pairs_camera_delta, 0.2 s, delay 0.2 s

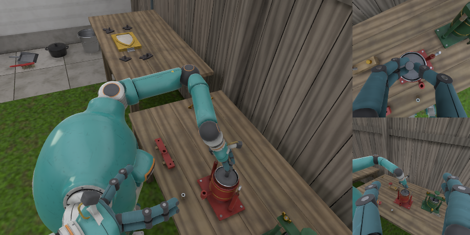R -61 148 502, 71 -39 59, 70 36 -62, 126, tips 0 -75 146, 12 74 147, -12 74 147. L 220 192 967, 45 62 64, -7 74 -67, 7, tips 0 12 144, 12 -12 146, -12 -12 146. Base. Camera 1794, 5 -72 -70

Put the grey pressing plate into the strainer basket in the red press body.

R: position x=+0 y=+0 z=+0 | L: position x=-4 y=+45 z=+43 rotation rx=-0.1 ry=+0.5 rz=-0.4 grip=-7 thumb thumb_x=+0 thumb_y=-27 thumb_z=-15 index index_x=+0 index_y=+23 index_z=-12 middle middle_x=+0 middle_y=+24 middle_z=-12 | base forward=+0 left=+0 turn_left=+0.0
